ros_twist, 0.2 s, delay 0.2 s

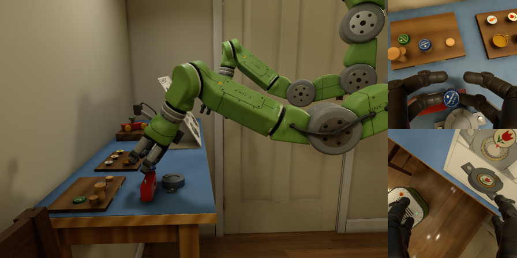R 548 -202 119, 19 23 -95, 80 -60 2, 126, tips 18 -74 147, 18 74 147, -18 74 147, -18 -74 147. L 656 229 56, 54 3 -84, 6 -100 0, 20, tips 18 22 129, 18 -14 129, -18 -20 130, -18 18 130. Base. Camera 350 776 288, 28 -93 -23, -96 -28 -3

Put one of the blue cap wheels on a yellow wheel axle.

right_twist: {linear: {x: 0.000, y: 0.000, z: 0.000}, angular: {x: 0.00, y: 0.00, z: 0.00}}
right_gripper: {position: 0.126}
right_thumb: {thumb_x: 0.000, thumb_y: 0.000, thumb_z: 0.000}
right_index: {index_x: 0.000, index_y: 0.000, index_z: 0.000}
right_middle: {middle_x: 0.000, middle_y: 0.000, middle_z: 0.000}
right_ring: {ring_x: 0.000, ring_y: 0.000, ring_z: 0.000}
left_twist: {linear: {x: 0.000, y: 0.000, z: 0.000}, angular: {x: 0.00, y: 0.00, z: 0.00}}
left_gripper: {position: 0.041}
left_thumb: {thumb_x: 0.000, thumb_y: 0.009, thumb_z: 0.005}
left_index: {index_x: 0.000, index_y: -0.027, index_z: 0.003}
left_middle: {middle_x: 0.000, middle_y: -0.026, middle_z: 0.005}
left_ring: {ring_x: 0.000, ring_y: 0.030, ring_z: 0.005}
cmd_vel: {linear: {x: 0.000, y: 0.000}, angular: {z: 0.00}}
